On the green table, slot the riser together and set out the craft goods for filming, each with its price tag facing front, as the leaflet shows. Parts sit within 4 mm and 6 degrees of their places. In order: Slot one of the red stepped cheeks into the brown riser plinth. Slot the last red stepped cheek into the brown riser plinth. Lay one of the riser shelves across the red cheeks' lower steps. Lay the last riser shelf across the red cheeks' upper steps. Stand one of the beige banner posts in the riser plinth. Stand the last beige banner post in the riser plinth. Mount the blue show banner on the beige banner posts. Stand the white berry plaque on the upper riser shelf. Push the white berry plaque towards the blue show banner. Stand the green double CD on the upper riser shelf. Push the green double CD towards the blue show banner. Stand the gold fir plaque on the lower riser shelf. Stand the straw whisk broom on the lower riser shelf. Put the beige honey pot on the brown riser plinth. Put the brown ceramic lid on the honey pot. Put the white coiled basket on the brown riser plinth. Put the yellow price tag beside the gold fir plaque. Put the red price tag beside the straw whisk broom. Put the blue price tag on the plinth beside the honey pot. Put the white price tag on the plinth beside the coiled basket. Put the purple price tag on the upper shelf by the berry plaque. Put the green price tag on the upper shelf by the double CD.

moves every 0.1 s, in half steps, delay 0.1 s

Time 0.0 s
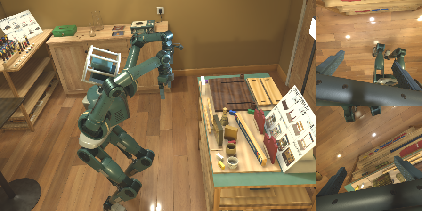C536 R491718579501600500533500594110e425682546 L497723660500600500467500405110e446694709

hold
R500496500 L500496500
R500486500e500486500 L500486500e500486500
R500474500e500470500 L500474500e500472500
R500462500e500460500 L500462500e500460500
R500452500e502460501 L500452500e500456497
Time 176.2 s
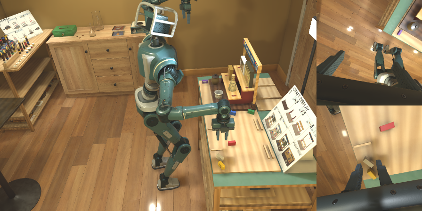C536 R561766524501600501600499501032e487723540 L536686768501600500522500402110e467657783

R487558407497452500500e518496497
R492556438497462500500e517502499
R497546466497474500500
R500526487
R501510496
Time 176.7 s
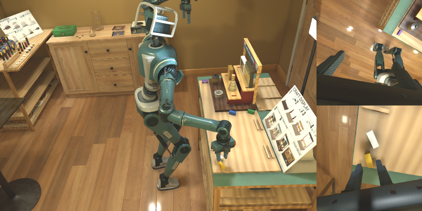C536 R558780504501600501592499538032e491722539 L536686768501600500522500402110e467657783

R501502498498500499500
hold
R500502500
R502518501
R502538501
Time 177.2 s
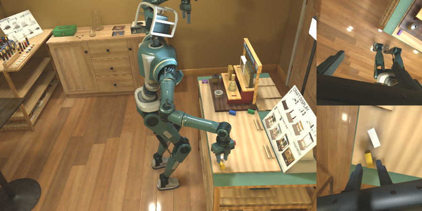C536 R558782504501600500592499540032e491722539 L536686768501600500522500402110e467657783

R501542498
R501536498
R500526500
R500520500
R500512500
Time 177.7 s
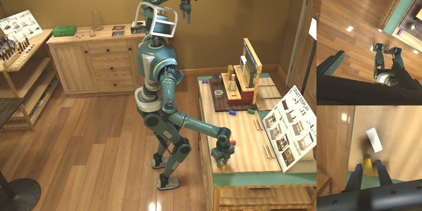C536 R559791504501600499592499540032e492722539 L536686768501600500522500402110e467657783

hold
hold
R500498500500500500480
hold
hold
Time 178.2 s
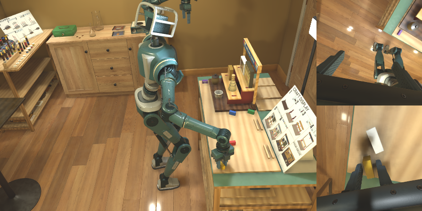C536 R559792504501600499592499540027e493722539 L536686768501600500522500402110e467657783

hold
hold
hold
R500500500500500500495
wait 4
R500476503e494506500
R502448507e489504501
R503428524500502500500e483500501
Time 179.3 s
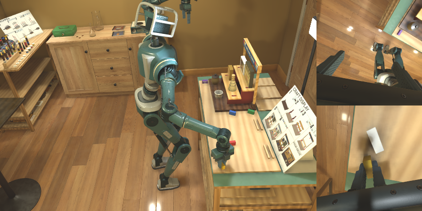C536 R559790504501600499592499540015e492722539 L536686768501600500522500402110e467657783

R504420545500504500500e482496500
R505426568502506501500e476502503
R502436584500508503500e482506503
R502444593502508501500e485504503
R501452598502508501500e487502502
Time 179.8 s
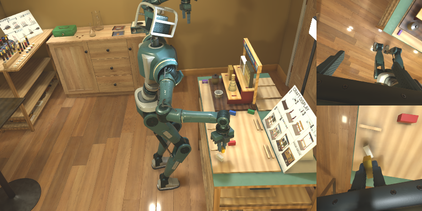C536 R560771518501600499593499536015e487723540 L536686768501600500522500402110e467657783

R501460601502508501500e493490499
R504464603500510500500e497482497
R504468606502510501500e504476495
R504470606503508500500e517478496
R506474607503508500500
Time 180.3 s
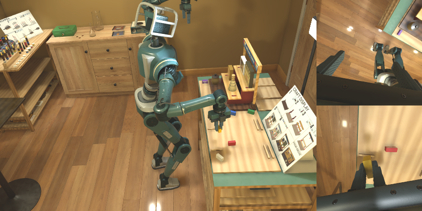C536 R560760545501600499596499528015e485720540 L536686768501600500522500402110e467657783

R507476609502510501500
R510478608502508501500
R511480607502508501500
R514482607503508500500
R516484608503508500500
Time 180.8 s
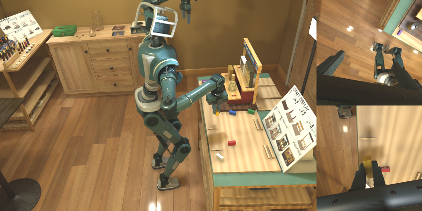C536 R562753574501600499598500520015e497715538 L536686768501600500522500402110e467657783

R517486606500508500500
R520488606500508500500
R524488605503508500500
R525490603503508500500e601468539
R528494603500508500500
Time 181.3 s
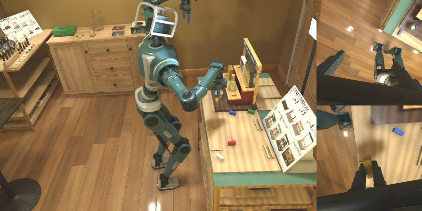C536 R566749603501600500599499513015e522708543 L536686768501600500522500402110e467657783

R532494604500508500500
R535498604501508498500
R538500601501508498500
R540502600501506498500
R543504600501506498500
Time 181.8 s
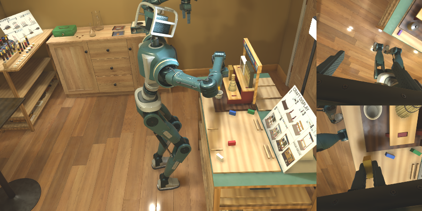C536 R574748631500600500600500506015e549701560 L536686768501600500522500402110e467657783

R547508598501506498500e564484589
R547514596501506498500
R551518594501506498500
R555524589500504500500
R556532585501504498500
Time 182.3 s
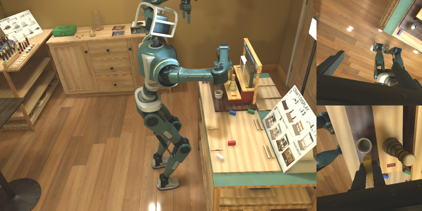C536 R586751658500600500600500500015e566698585 L536686768501600500522500402110e467657783

R556542579501504498500
R547548559501504498500
R534552540
R521548518
R509538505
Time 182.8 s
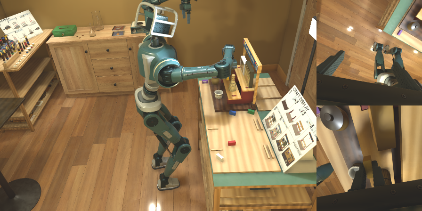C536 R598763677500600500600500496015e573704605 L536686768501600500522500402110e467657783

R503522500
R501508498500502500500
hold
hold
R500510500
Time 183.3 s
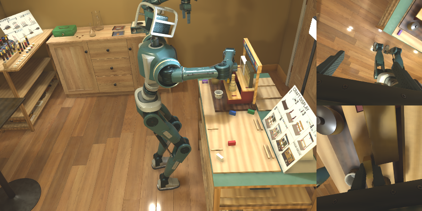C536 R600768678500600501600500496015e573707606 L536686768501600500522500402110e467657783

R501520498
R501520498
R501514498500500500511
R500508500
hold
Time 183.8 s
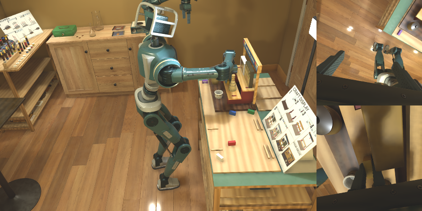C536 R600772677500600501600500496018e573708606 L536686768501600500522500402110e467657783

hold
hold
hold
R500480500
R498460499
R489452491
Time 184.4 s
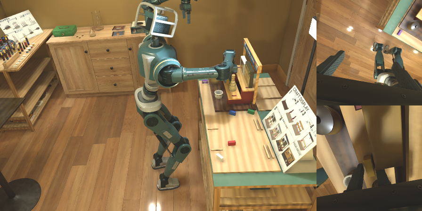C536 R600769678500600501600500496026e573708606 L536686768501600500522500402110e467657783

R477454481
R463450460e488466453
R451446440
R447452426
R450462417499500502532
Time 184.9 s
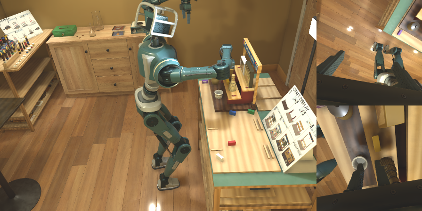C536 R591756667501600501600499496026e571700596 L536686768501600500522500402110e467657783

R456472407497498500500
R461482401496498502500
R468490396496498502500
R475498394494498500500
R480506394493498502500
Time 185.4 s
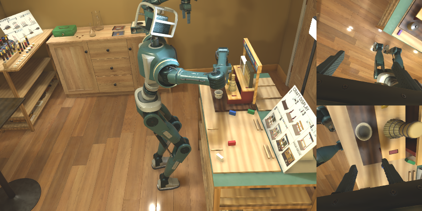C536 R581750641501600499600499497058e559699572 L536686768501600500522500402110e467657783

R484510392493498502500
R489514393492498501500e431512436
R490516394492498501500
R493516394492498501500
R496520394493498499500
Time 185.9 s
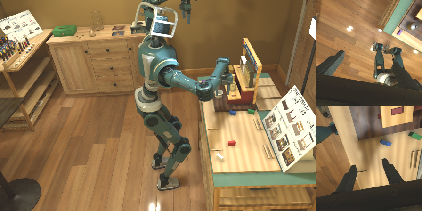C536 R578753612501600492600499499058e541703553 L536686768501600500522500402110e467657783

R500522395494498500500
R500524395493498502500
R502524396492498501500
R503528398493498499500
R503530398493498499500
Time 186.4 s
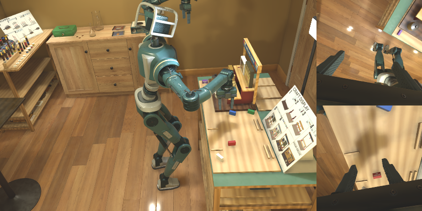C536 R578760583501599486600499501058e522710543 L536686768501600500522500402110e467657783

R505532396494498500500
R506536400494498500500
R505542405494498500500
R506550413496498499500
R506554426496500499500
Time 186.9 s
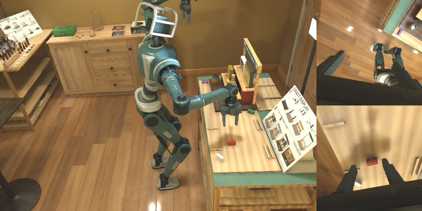C536 R580770556501598481600500503058e509712539 L536686768501600500522500402110e467657783

R503554447
R501546472
R501526490498498499500
R501508498
hold
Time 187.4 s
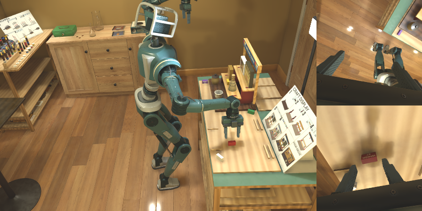C536 R581781546502598479600499504058e508712539 L536686768501600500522500402110e467657783

hold
R500520497
R501542493500502500500
R501546490
R501536493
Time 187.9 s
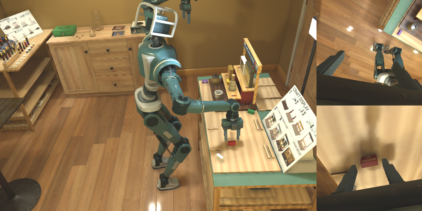C536 R581787546501598479600499503058e509712539 L536686768501600500522500402110e467657783

R500528494
R501520496
R500512497
hold
hold
